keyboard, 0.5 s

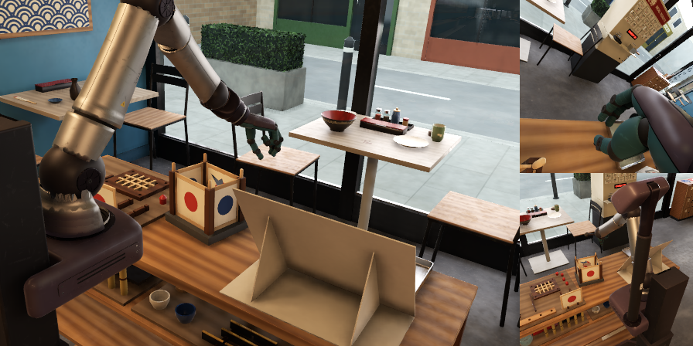R 43 487 1293, 24 97 2, 88 -23 41, 20, tips 15 29 124, 24 64 125, 7 64 125, -10 40 66, -21 39 59. Base. Camera 1580, 2 39 92, 100 -5 0

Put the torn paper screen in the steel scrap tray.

> a91 f28 w55 k1 q15 j6
